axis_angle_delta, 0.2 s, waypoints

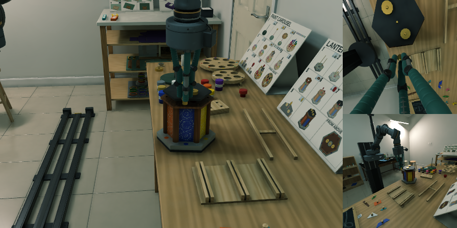R 687 70 1015, 1 9 -100, 89 45 5, 15. Base. Camera 569 -766 1360, 9 90 -43, 100 -10 0

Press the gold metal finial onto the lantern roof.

position: 0.8 4.0 2.2; rotation: 0.06 -0.01 -1.00 9.0; gripper: 0.0
base: 0.0 0.0 0.0
